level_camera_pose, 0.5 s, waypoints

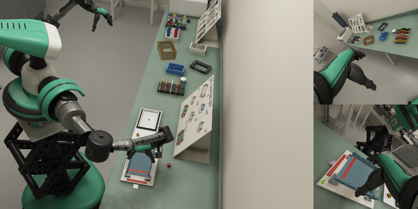R -7 1166 798, -3 100 -3, -99 -2 16, 96, tips 15 -16 121, 21 109 123, 4 108 125, -13 108 122, -28 103 103. L -262 826 1461, 0 100 0, -76 0 -65, 96, tips 15 12 123, 21 -106 124, 4 -106 125, -13 -107 122, -28 -104 102. Base. Camera 2031, 4 70 71, 100 -6 0
R498791450497600497401498516096t500500500i500500500m500500500r500500500l500500500 L434706615500600500424500435096t500500500i500500500m500500500r500500500l500500500 B500500500

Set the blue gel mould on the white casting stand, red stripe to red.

R499794450493599491401495515095t499515504i499494502m500495501r501497501
